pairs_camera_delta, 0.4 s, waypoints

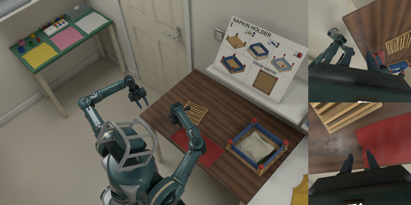R 157 151 1849, 11 57 81, 70 53 -47, 40. L -68 19 1879, 42 74 52, 90 -38 -19, 40. Base. Camera 2369, -14 -61 -78

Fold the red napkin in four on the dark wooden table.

R: position x=+37 y=-15 z=+18 rotation rx=-0.4 ry=+5.7 rz=-4.3 | L: position x=+45 y=+44 z=-14 rotation rx=+15.3 ry=+9.8 rz=+10.6 | base forward=+0 left=+0 turn_left=+0.0
